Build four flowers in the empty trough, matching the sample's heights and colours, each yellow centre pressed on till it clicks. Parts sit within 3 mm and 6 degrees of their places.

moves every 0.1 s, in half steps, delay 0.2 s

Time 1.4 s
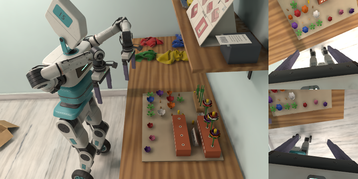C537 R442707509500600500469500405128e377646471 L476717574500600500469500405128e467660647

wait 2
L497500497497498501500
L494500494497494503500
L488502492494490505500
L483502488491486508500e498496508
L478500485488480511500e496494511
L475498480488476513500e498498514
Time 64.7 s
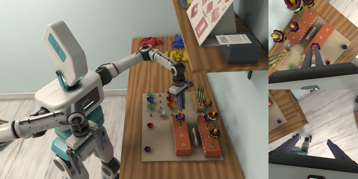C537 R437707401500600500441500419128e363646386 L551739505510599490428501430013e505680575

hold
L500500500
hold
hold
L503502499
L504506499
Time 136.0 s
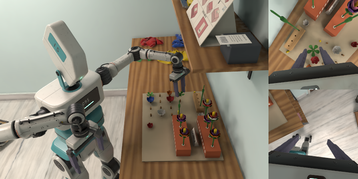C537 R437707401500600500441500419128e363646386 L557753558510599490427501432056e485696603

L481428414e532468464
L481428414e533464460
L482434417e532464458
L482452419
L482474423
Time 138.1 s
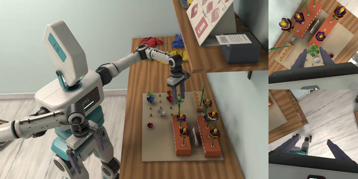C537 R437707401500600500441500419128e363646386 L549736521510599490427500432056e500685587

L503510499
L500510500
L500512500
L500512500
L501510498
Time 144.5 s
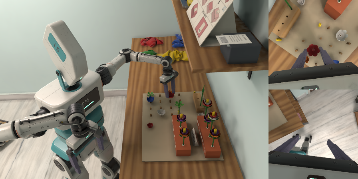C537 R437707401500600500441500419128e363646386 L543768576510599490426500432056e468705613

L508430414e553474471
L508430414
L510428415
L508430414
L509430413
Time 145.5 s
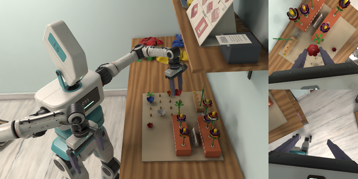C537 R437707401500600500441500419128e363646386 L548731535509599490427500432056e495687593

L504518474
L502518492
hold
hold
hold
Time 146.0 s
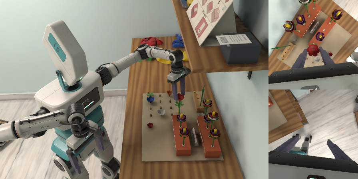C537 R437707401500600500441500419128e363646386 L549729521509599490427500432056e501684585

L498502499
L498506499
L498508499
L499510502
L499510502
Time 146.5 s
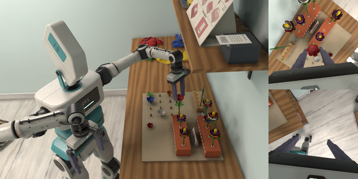C537 R437707401500600500441500419128e363646386 L549730520510599490426500432056e500684585

L500510500
L501510498
L501510498
L500510500e497496503
L502510501
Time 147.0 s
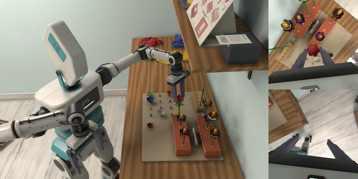C537 R437707401500600500441500419128e363646386 L549732520509599490426500432056e500685586

L500510500
L501512498
L500510500
L502510501
L502510501
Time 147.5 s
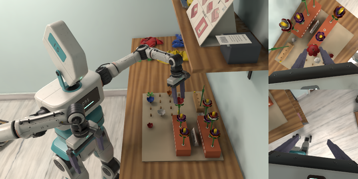C537 R437707401500600500441500419128e363646386 L549735520509599490426500432056e500685586

L501510498
L501506498500500500512
L500502500
hold
hold
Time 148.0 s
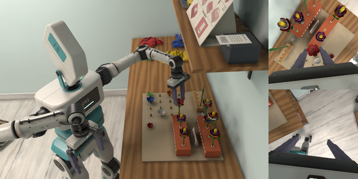C537 R437707401500600500441500419128e363646386 L550737520509599490426500432056e500686586

hold
hold
hold
hold
L500486500
L502472501
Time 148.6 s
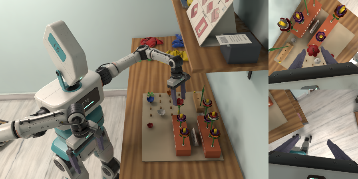C537 R437707401500600500441500419128e363646386 L549737520509599490426500432068e500686587

L505454506
L511444512
L523458522495500496500
L534480532492500493460
L552496548488498490460
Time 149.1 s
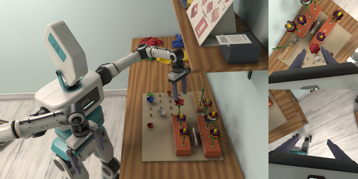C537 R437707401500600500441500419128e363646386 L551727522510599489426500432068e500683585

L566504558489498488460
L572508565488498486500
L573510567488498486500
L573508569486498485500
L573506569486500485500
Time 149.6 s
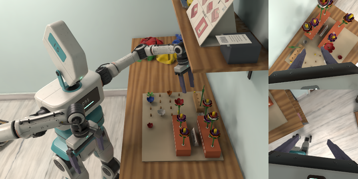C537 R437707401500600500441500419128e363646386 L565727535518596480427500432068e497687591

L568506563488500486500
L560506557491498489477e497498501
L546504542492498491500e501494498
L530502524495498494500
L513502511
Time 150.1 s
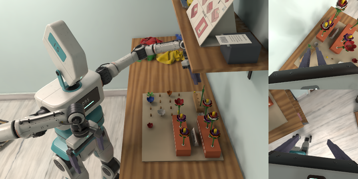C537 R437707401500600500441500419128e363646386 L583729552529590469427500431024e495689594

L503500503501500498500
hold
hold
L506510495
L509524490
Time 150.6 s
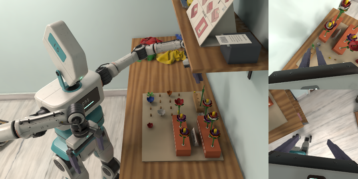C537 R437707401500600500441500419128e363646386 L587729556532589467428500431024e495689594

L516540484
L519550481
L516550482
L515542486
L512532487
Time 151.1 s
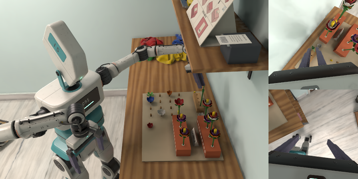C537 R437707401500600500441500419128e363646386 L591738552532589467428500431024e497690591

L509524490
L504512495
hold
hold
L500500500498500499485
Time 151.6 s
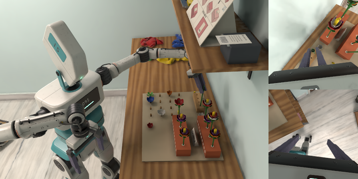C537 R437707401500600500441500419128e363646386 L593745550532589467428500431024e499691589

hold
hold
hold
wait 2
L502484501
L503468499
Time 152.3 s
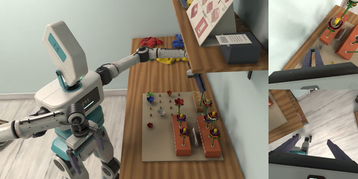C537 R437707401500600500441500419128e363646386 L593745550532589466428500431013e499691589

L503452497
L501442496
L500434494
L494438486
L481458460e498482499
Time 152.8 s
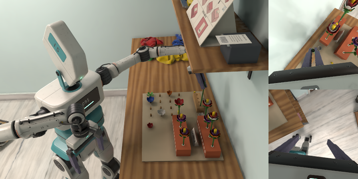C537 R437707401500600500441500419128e363646386 L594735549532588466428500431013e500689588

L467480437
L456492421
L449496410
L446498405
L446500405
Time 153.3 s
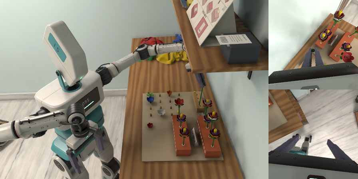C537 R437707401500600500441500419128e363646386 L587725537533589467428500431013e499686588

L446498405e509488486
L446498405e510480480
L446496403e515482473
L446498405
L446498405
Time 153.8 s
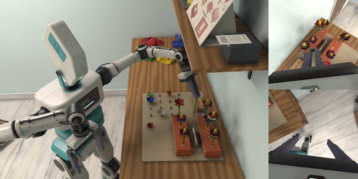C537 R437707401500600500441500419128e363646386 L573725511533588467428500431013e500684586

L445498409
L443498421
L445502436e510480469
L461512458e506488481
L479520481
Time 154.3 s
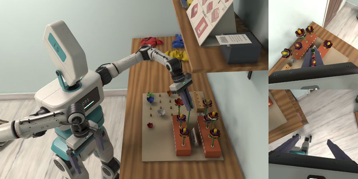C537 R437707401500600500441500419128e363646386 L559724488532589467428500431013e505680576

L494516494
hold
L500500500
hold
hold
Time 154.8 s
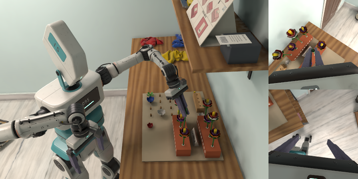C537 R437707401500600500441500419128e363646386 L552727481532588466428500431013e506679573

L499504504
L496506505
L496508507
L496508507
L496510505
L497510503
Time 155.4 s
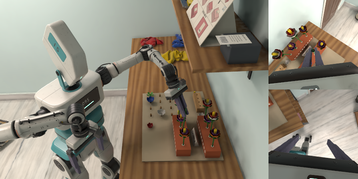C537 R437707401500600500441500419128e363646386 L552728481532588466428500431013e506680575

L497510501
L500510500
L500510500
L500512500
L499512502
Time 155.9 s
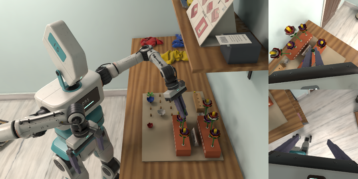C537 R437707401500600500441500419128e363646386 L551731482532589466428500431013e505681576

L499510502
L497510503
L497510503
L496510505
L494510505502500501500
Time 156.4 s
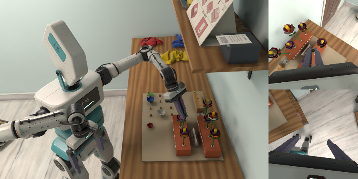C537 R437707401500600500441500419128e363646386 L551734482532588466428500431013e505682576

L494510505
L497510503
L497510503
L494510505
L494510505
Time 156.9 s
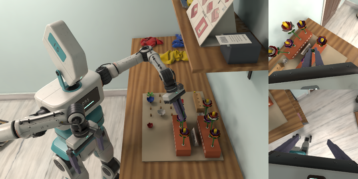C537 R437707401500600500441500419128e363646386 L550737484532589467428500431013e505683578

L496510505
L496510505
L497510503500500500511
L497506501
hold
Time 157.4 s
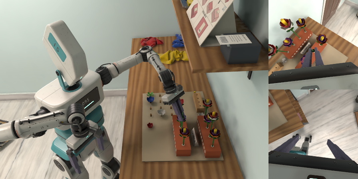C537 R437707401500600500441500419128e363646386 L549739484532588466428500431013e504684579

hold
hold
hold
hold
hold
L494486505
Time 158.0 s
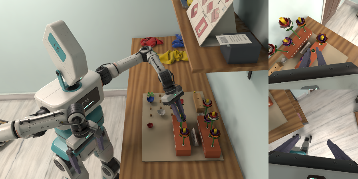C537 R437707401500600500441500419128e363646386 L548740485532588466428500431024e504685579

L489470513
L483454526
L483448541501500503528
L494468559505502506500
L513498571508504507500
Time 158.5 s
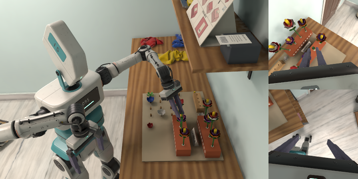C537 R437707401500600500441500419128e363646386 L546733489532588466428500431024e503684582

L540530567510504507500
L562550555510506507500e500504500
L575560549510506507500
L577560547510504507500
L574564551512504508500
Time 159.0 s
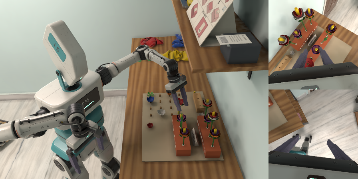C537 R437707401500600500441500419128e363646386 L555737505525593472425500434052e499686588

L573562554510506507500
L571562556510506507500
L569562560513506506500
L566562563513506506500
L564562562510506507500e527512441
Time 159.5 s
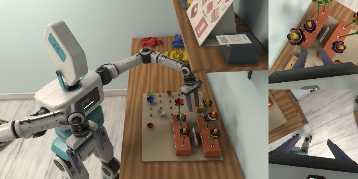C537 R437707401500600500441500419128e363646386 L573753519516596479422500438052e504688581

L556564555510504507500
L547562544509504505500
L528554525506502502500
L513540511
L505520504
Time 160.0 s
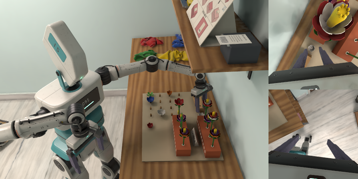C537 R437707401500600500441500419128e363646386 L589771535507599488418499442052e511694564

L502506501
hold
hold
L502508501
L502516501
L503526499
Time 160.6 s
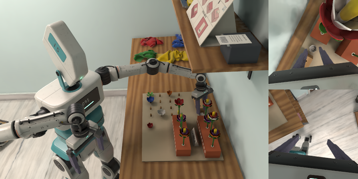C537 R437707401500600500441500419128e363646386 L590775535508599489418500442052e512697561

L503528499
L501526498
L500520500
hold
L502502501
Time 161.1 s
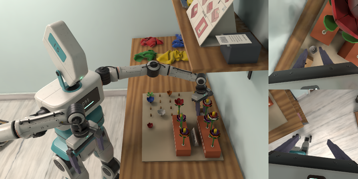C537 R437707401500600500441500419128e363646386 L590781536508599489419500442052e513701559

hold
L500500500500500500484
hold
L500500500
hold
hold
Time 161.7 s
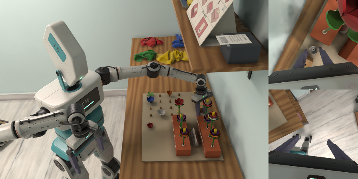C537 R437707401500600500441500419128e363646386 L590783535508599489419500442052e513701558

hold
hold
L500500500500500500497
L500500500500500500497
L500500500500500500497
L500500500500500500497
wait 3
L500488500
L500472500
L500454500
L494440498
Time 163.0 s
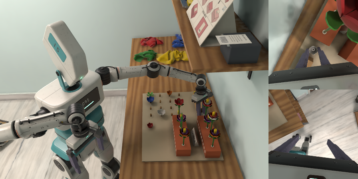C537 R437707401500600500441500419128e363646386 L590782535508599489418500442039e513701558

L478424491502498501500e487452540
L460414487502496501500e479448559
L447412483499496502500e474456561
L441414481499494502500e475462553
L440416479499494502500
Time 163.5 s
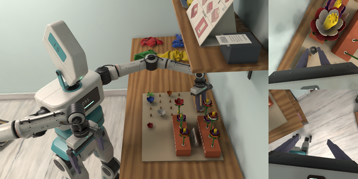C537 R437707401500600500441500419128e363646386 L586764534509599490419501441039e510691568

L440416479499494502500
L440414477499494502500
L438416478499494502500
L432422476499494502500
L428432475501494503500
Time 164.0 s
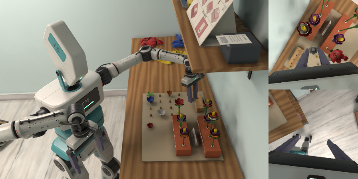C537 R437707401500600500441500419128e363646386 L572743529510599489423501437039e504683580

L429454473501496503500
L436478476499496504500
L457504484
L478518491
L491516495
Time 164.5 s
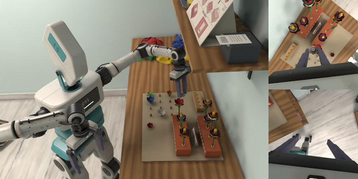C537 R437707401500600500441500419128e363646386 L554726522511599490426501433039e500681585

hold
hold
hold
L500502500
L502506501
L501510503
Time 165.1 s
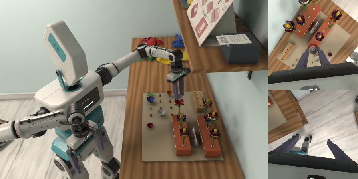C537 R437707401500600500441500419128e363646386 L549728521509599490427500432039e500682586

L499512502
L500512500e497496503
L500510500
L501508498
L501510498
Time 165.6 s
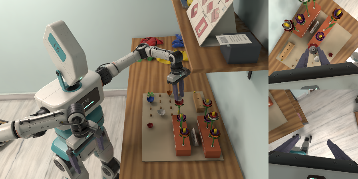C537 R437707401500600500441500419128e363646386 L549731521509599490427500432039e499682586

L501512498
L500512500
L502510501
L502508501
L501506498501500498511
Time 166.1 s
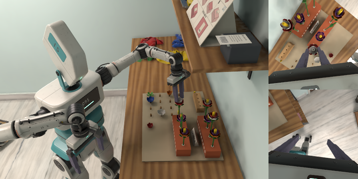C537 R437707401500600500441500419128e363646386 L549734521509599490427500432039e499683587

L501504498
L500502500500500500500
hold
hold
hold
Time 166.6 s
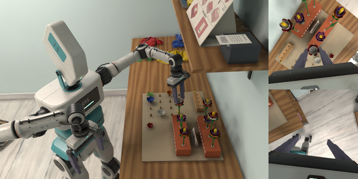C537 R437707401500600500441500419128e363646386 L549735520510599490427500432050e499683587

L500482500
L499466502
L500454508
L497456522500500500483
L493484544
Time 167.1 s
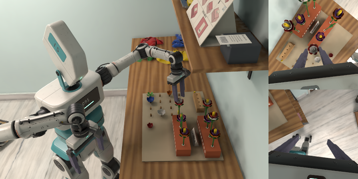C537 R437707401500600500441500419128e363646386 L549730521510599490427500432050e500682586

L490522566
L493556575
L498576573
L508592555
L515600538
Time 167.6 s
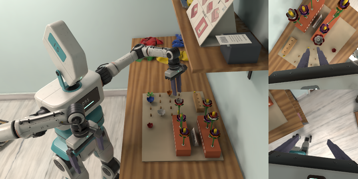C537 R437707401500600500441500419128e363646386 L548734536510599489427500432033e494688595

L521604527
L523606522
L520600517
L517590514
L510568509
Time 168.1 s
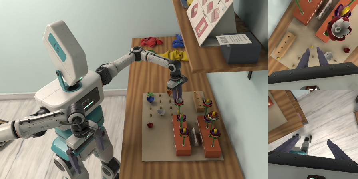C537 R437707401500600500441500419128e363646386 L552762545509599490427500432033e489695600

L503544503
L500522500
hold
hold
hold
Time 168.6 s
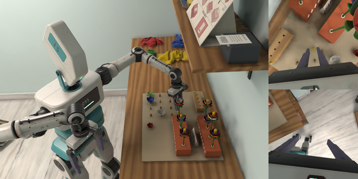C537 R437707401500600500441500419128e363646386 L554775546510599490427500432033e489696600

hold
L501512498
L503526499
L503532499
L501528498
L498516499
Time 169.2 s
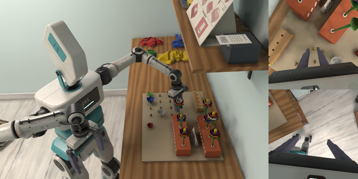C537 R437707401500600500441500419128e363646386 L554779546510599490427500432033e490696599

L500506500
hold
L500500500500500500467
hold
hold
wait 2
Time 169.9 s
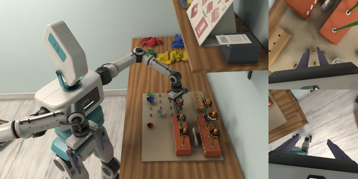C537 R437707401500600500441500419128e363646386 L554782546510599490427500432033e491696598

hold
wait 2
L500486500
L500468500
L500448500
L499432497
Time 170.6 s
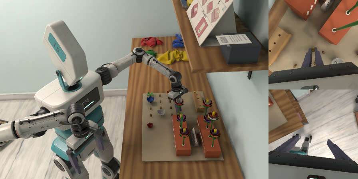C537 R437707401500600500441500419128e363646386 L554781546510599490427500432013e490696599

L499412491
L497398484
L495392482
L496390480
L496390478
